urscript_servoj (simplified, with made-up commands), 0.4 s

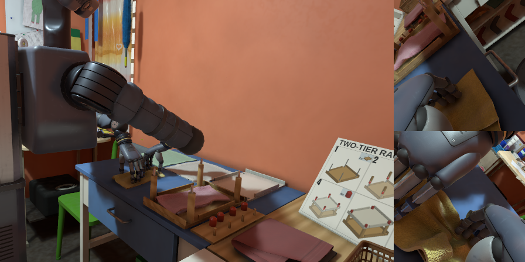R joints 62 6 -78 67 95 -68 -65, 476 107 21, -1 2 -100, -44 90 3, 48, tips 15 16 124, 21 77 125, 4 80 125, -12 73 121, -27 75 109. L joints 52 53 -82 122 73 -50 -25, 349 98 18, -1 3 -100, -2 100 3, 74, tips 15 -1 124, 21 -90 125, 4 -90 125, -12 -92 122, -28 -94 108. Torso joints 674. Base. Camera -247 -877 432, 70 69 -18, 71 -70 7
right: servoj([1.0766, 0.1057, -1.3589, 1.1674, 1.6650, -1.1799, -1.1429])
right: rq_move(128)
right: set_thumb([0.015, 0.016, 0.124])
right: set_index([0.021, 0.077, 0.125])
right: set_middle([0.004, 0.080, 0.125])
right: set_ring([-0.012, 0.073, 0.121])
right: set_little([-0.027, 0.075, 0.109])
left: servoj([0.9068, 0.9284, -1.4330, 2.1346, 1.2809, -0.8744, -0.4404])
left: rq_move(60)
left: set_thumb([0.015, -0.001, 0.124])
left: set_index([0.021, -0.090, 0.125])
left: set_middle([0.004, -0.090, 0.125])
left: set_ring([-0.012, -0.092, 0.122])
left: set_little([-0.028, -0.094, 0.108])
set_torso([0.674])
set_base([0.000, 0.000, 0.0000])

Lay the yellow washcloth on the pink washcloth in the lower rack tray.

right: servoj([1.0754, 0.1059, -1.3584, 1.1641, 1.6663, -1.1807, -1.1469])
right: rq_move(135)
right: set_thumb([0.015, 0.018, 0.124])
right: set_index([0.021, 0.076, 0.125])
right: set_ring([-0.013, 0.073, 0.121])
right: set_little([-0.027, 0.074, 0.109])
left: servoj([0.9058, 0.9156, -1.4356, 2.1279, 1.2708, -0.8775, -0.4311])
left: rq_move(27)
left: set_thumb([0.015, 0.001, 0.124])
left: set_index([0.021, -0.101, 0.124])
left: set_middle([0.004, -0.099, 0.125])
left: set_ring([-0.012, -0.095, 0.122])
left: set_little([-0.028, -0.096, 0.106])
